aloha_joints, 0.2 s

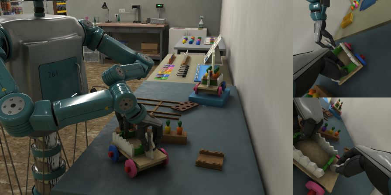R joints 61 23 -59 81 68 -63 -19, 540 -50 946, 1 1 -100, 45 90 1, 3, tips 17 37 125, 25 56 125, 8 55 125. L joints 61 30 -83 122 27 -79 63, 397 25 933, 0 0 -100, -88 47 0, 0, tips 17 -38 124, 18 -56 126, 6 -45 63. Torso joints 363. Base. Camera 930 -806 1403, -45 84 -32, 88 47 0
[1.060, 0.516, -1.445, 2.135, 0.467, -1.373, 1.091, 0.00, 0.017, -0.038, 0.124, 0.018, -0.056, 0.126, 0.006, -0.045, 0.063, 1.061, 0.404, -1.031, 1.406, 1.191, -1.093, -0.339, 0.04, 0.017, 0.037, 0.125, 0.025, 0.056, 0.125, 0.008, 0.055, 0.125, 0.363, 0.000, 0.000, 0.000]

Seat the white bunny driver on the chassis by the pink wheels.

[1.062, 0.514, -1.443, 2.135, 0.470, -1.375, 1.090, 0.00, 0.015, -0.038, 0.124, 0.017, -0.056, 0.126, 0.006, -0.045, 0.063, 1.060, 0.405, -1.030, 1.409, 1.188, -1.093, -0.337, 0.06, 0.017, 0.036, 0.125, 0.025, 0.058, 0.125, 0.009, 0.057, 0.125, 0.363, 0.000, 0.000, 0.000]
